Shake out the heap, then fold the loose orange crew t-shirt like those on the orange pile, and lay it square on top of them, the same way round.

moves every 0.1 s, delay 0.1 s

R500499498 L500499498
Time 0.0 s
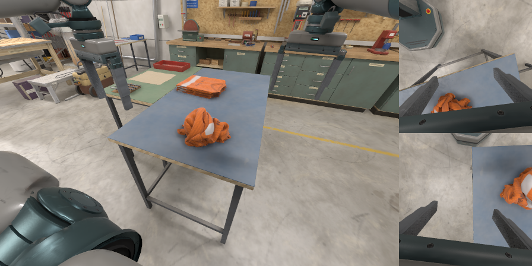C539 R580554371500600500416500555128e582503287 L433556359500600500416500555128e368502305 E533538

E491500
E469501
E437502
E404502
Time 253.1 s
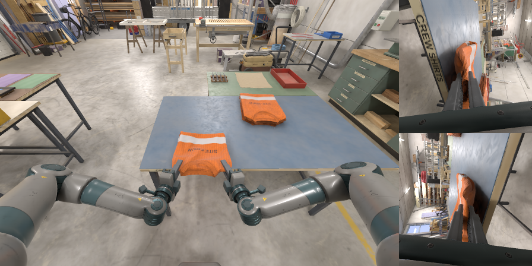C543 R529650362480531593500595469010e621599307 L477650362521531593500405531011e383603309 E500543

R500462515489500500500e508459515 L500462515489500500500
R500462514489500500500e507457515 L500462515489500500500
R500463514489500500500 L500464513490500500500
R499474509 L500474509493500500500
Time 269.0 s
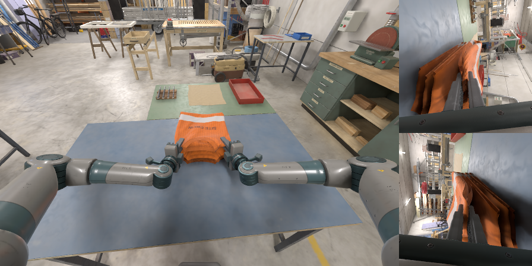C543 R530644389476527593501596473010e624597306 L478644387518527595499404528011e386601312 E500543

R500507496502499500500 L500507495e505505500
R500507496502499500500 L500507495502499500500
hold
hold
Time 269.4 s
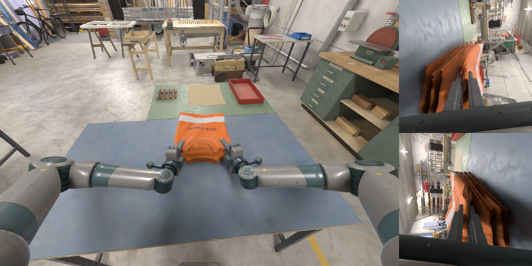C543 R530647388475525594501597474010e624599304 L478647386517525595499403526011e387603311 E500543

L500499499
R500499499
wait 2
R500501498 L500500498
R500502498500500500510 L500502498500500500510
R500501499 L500501498
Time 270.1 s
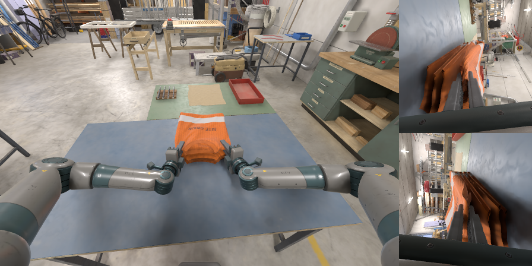C543 R531647388475525594501597474013e624600304 L478647386517525595499403526018e387603311 E500543

R500497500500500500507 L500499499
R500496500 L500497500
R499495500500500500511 L500495501500500500511
R499495500 L500495501
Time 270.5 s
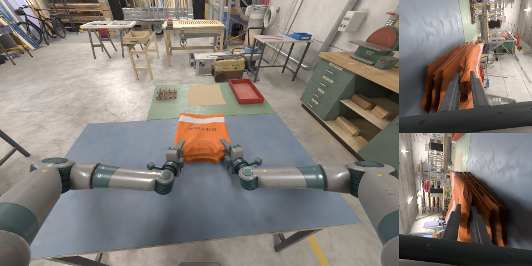C543 R531646388475525594501597474031e624599305 L478646386516525595499403526031e387603312 E500543

R499496500 L500496501
hold
R500497499 L499497499
R503497496 L497498496
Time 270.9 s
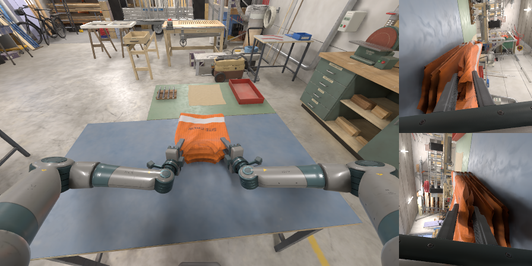C543 R530645389475525594501597474031e624599305 L478646386516525595499403526031e387603312 E500543

R506497493 L494498492
R508497491 L493498490
R508497490499500500500 L492497489499500500500
R508498490 L492497489
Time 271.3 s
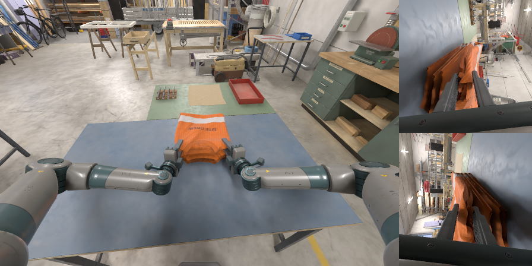C543 R533645386475526593501597474031e627598303 L476645383517526595499404526031e384602310 E500543

R508498490 L492497490
R508498490 L493498490
R509497490 L492498489
R510497489499500500500e509494495 L491498487499500500500e491495496
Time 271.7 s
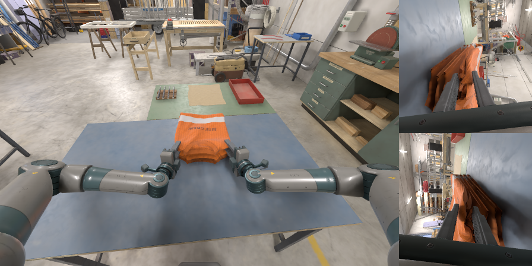C543 R536644383475526593501596473031e630597300 L473645380517526595499404527031e381602308 E500543

R511498487e510493494 L490497486
R511497486498500500500 L490497485499500500500
R512497486 L490497485499500500500
R511496486499500500500 L490497485499500500500
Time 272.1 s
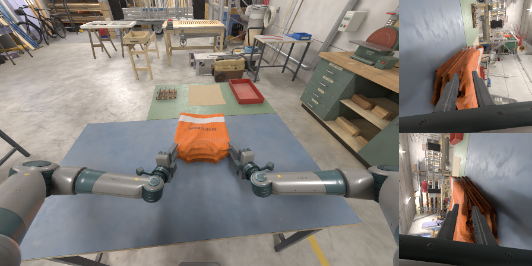C543 R540644378475528593501596471031e634595297 L469644375517528595499404528031e377601306 E500543

R512497486499500500500 L490497485498500500500
R511497486499500500500 L489498485
R512496486498500500500 L489496485498500500500
R511489488495500500500 L489489487495500500500
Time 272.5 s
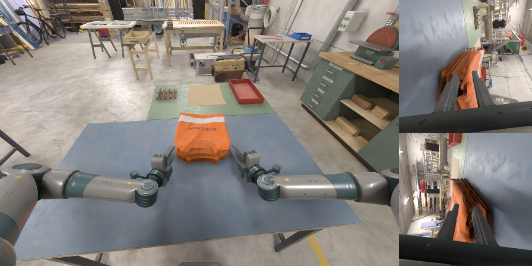C543 R544643374475530592501595470031e638593293 L466643370517530594499405531031e373600303 E500543

R511480490491500499500 L489480489492500499500e487476501
R511474491489500499500 L490474491489500499500e486469504
R511473491488500499500 L490472491488500499500e486467504
R510473491488500500500 L491472490488500500500e486468503
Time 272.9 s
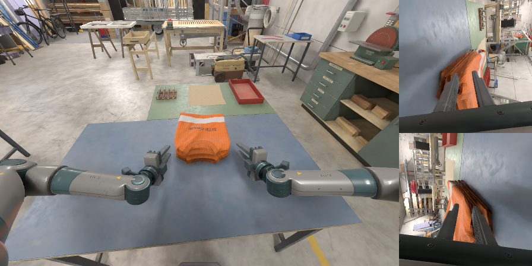C543 R548635370476541588502591459031e644583292 L462636367517541590498409542031e368591303 E500543

R510472491488500500500 L490472489488500500500e487467502
R510472490488500499500 L490472489488500500500e487466501
R510473491489500499500 L490474490489500499500e488466500
R507481493 L494481493493500499500
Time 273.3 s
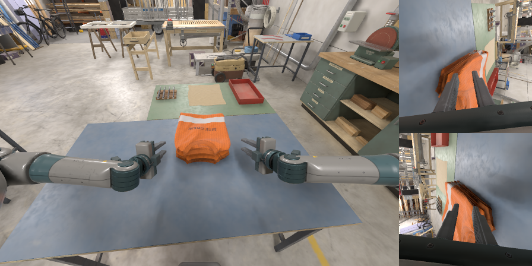C543 R552626367476553581503584446031e648570291 L459626363517553583498416554031e363579303 E500543

R503490496496500500500
L500497498499500500500
R500499500
hold
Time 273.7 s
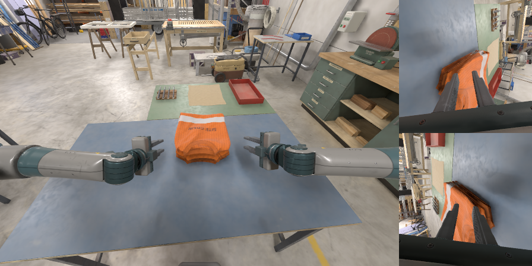C543 R553624367476556579503582443031e649567290 L458624362517556581497418557031e362576303 E500543

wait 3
R499500498
hold
hold
R500499499
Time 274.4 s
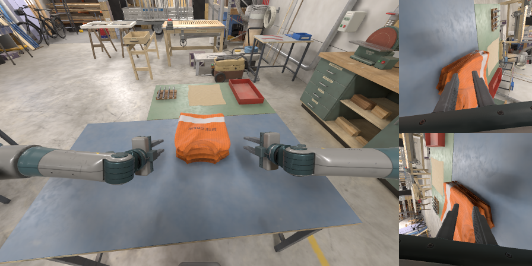C543 R553624366476556579503582443031e649568290 L458624362517556581497418557031e362576303 E500543

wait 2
R495499518499500500494 L503499519498500500494
R490499537497501500489 L507499539496501500489
R486499551495501500500e475486536 L511499555495501500500
R486499554494501500495 L511500558495501500495
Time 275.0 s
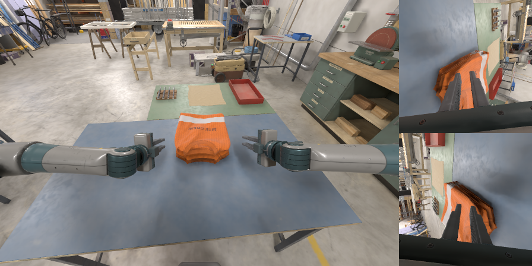C543 R551624375476558578502581441020e644566298 L459624371518558580498419559020e365573308 E500543

R485498553495501500500 L511498557495501500500e520483523
R486497551495501500495 L511497555495501499495
R486497551495501500500 L511497555495501499500
R486497552495501499500 L511498556495501500497
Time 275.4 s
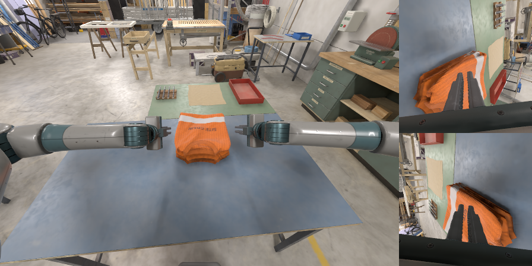C543 R546624394477563574502576436010e634561309 L464624392519563575498424564010e373568315 E500543

R485498553495501499500 L511499556495501500500
R485498553496501500490 L511498556495501500495
R486498552496501500500e460489530 L511498556495502500500e535489524
R487498551496501500500 L511498555496502500500e536488523
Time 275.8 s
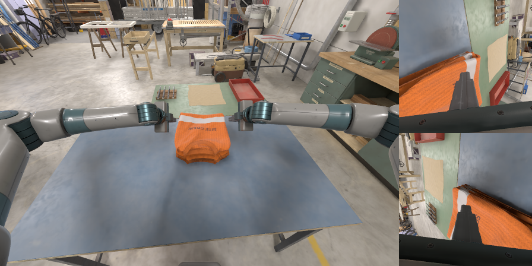C543 R541624413478568570501572431000e622557319 L468624412519568571499428570000e384564323 E500543

R489501546496501500500 L509502549497501500500
R491507540497501500500 L506506542497500500500
R492509535498501500500 L505509537
R493511533498501500500 L505511535498500500500
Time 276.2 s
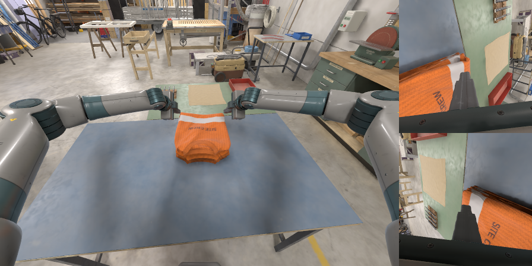C543 R537625430479571567500568427000e609556327 L471625429520572567500432573000e395562329 E500543

R493511533498501500500 L506512535498501500500
R494511534498501499500 L506512535497501500500
R493511534498501500500 L505511535
R494512532498501500500 L504511533498500500500
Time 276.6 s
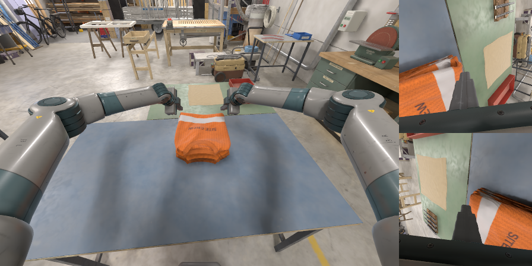C543 R534629442479573565500566425000e596559332 L473630443521574564501434576000e408564334 E500543

R496513521 L503513522
R498515509e476514507 L501515510
R500516501500500499500e485513503 L500517501
R500515498e488512502 L500515498
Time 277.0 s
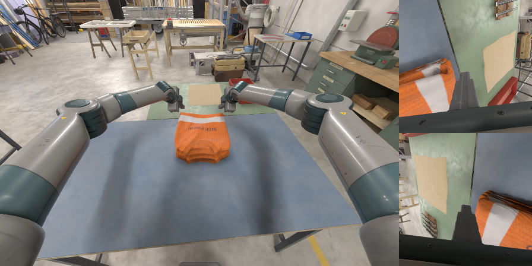C543 R533635450480575563499564424000e587563334 L474635450522575563500436577000e417568335 E500543

R501516498e490512500 L499516498
R500517498 L500517498
R500517498 L501517498
R500516498 L500516498
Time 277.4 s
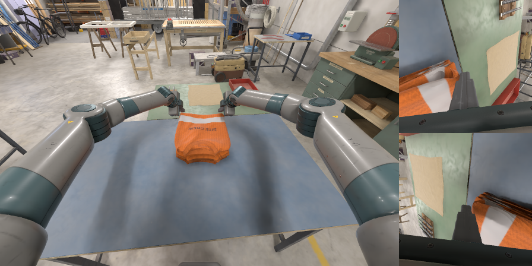C543 R533641450480575563500564423000e585567335 L474641451521575563500435576000e418572335 E500543

R500512498 L500512498
R499509498 L500509498
R500506498 L500506498
R500505498 L500505498
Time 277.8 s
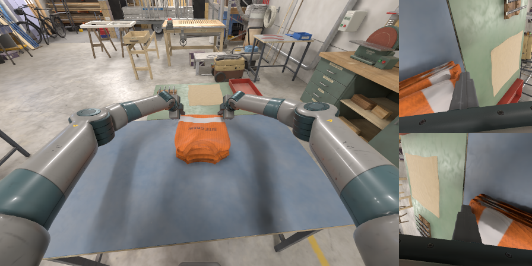C543 R533646450480575563500564424000e584570334 L474646451521575563501435576000e420575335 E500543

R500503497 L500503498
hold
R500500497
hold
